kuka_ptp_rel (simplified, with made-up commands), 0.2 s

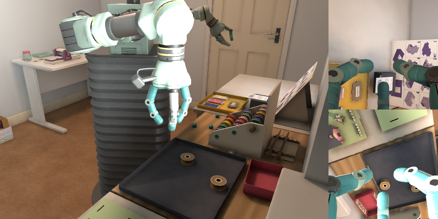R joints 86 106 -75 84 134 -126 -78, 216 -705 324, 0 0 -100, -20 98 0, 36, tips 0 -26 147, 23 13 147, -23 13 147. L joints 91 68 -86 126 80 -98 -75, 537 367 359, 68 19 -71, 68 18 71, 33, tips 0 25 146, 21 -12 147, -22 -12 147. Torso joints 412. Base. Camera 231 -1280 594, -5 92 -39, 100 5 1

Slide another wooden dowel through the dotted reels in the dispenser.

R: PTP_REL {A1 0.01, A2 0.06, A3 0.01, A4 0.06, A5 0.02, A6 0.00, A7 0.01}
L: PTP_REL {A1 0.01, A2 0.05, A3 0.01, A4 0.07, A5 0.01, A6 -0.01, A7 0.02}
SET_base({forward 0.8, left 0.0, turn_left 3.45})
